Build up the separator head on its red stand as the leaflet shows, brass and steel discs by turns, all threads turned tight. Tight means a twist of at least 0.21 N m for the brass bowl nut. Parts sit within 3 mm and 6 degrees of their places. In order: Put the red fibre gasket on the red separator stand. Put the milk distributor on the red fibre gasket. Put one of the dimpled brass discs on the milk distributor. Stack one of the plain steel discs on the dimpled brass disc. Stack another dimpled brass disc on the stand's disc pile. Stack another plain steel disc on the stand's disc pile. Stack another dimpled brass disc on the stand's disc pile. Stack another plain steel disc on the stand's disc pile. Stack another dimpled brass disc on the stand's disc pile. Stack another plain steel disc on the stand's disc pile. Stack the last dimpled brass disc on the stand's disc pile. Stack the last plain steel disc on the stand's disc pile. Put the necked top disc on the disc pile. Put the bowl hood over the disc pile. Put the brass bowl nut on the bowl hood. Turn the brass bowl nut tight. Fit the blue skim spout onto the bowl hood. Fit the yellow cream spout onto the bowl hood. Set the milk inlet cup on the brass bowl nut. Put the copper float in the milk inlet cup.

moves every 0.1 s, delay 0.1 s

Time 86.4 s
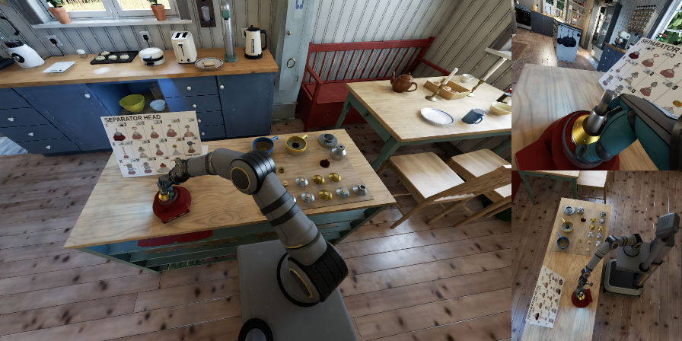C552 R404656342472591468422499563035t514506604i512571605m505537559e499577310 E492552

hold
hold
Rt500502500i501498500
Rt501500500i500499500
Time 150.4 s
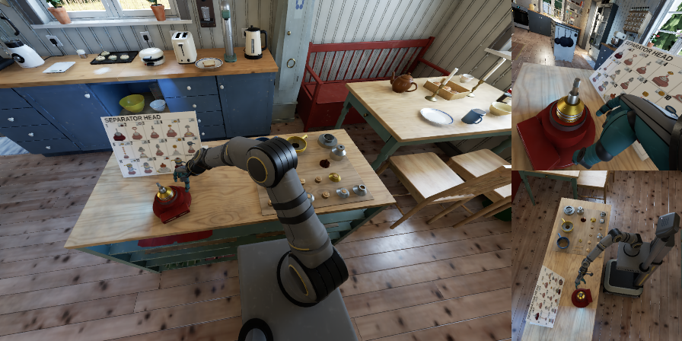C553 R424653349472591469423498564045t513500604i513578605m505536562e508569308 E492552

R571504515499501500500
R571505513499501500500
R572506512500501500500
R572506511500501500500
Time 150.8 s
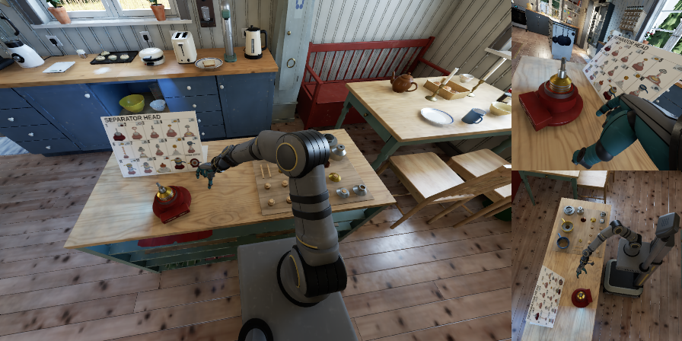C552 R447650353471591469424498565045t513500604i513578605m505536562e525561310 E492552

R572506509
R572506508499501500500
R572506507
R572507505499501499500
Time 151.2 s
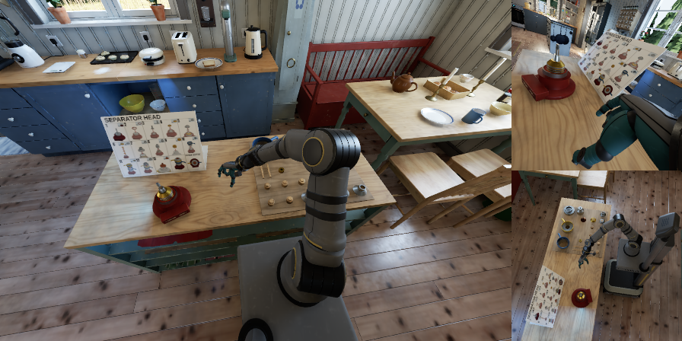C552 R470652357471591469425498566045t513500604i513578605m505536562e538559309 E492552

R572507504500501499500
R572508502
R572508501500502500500
R572508499
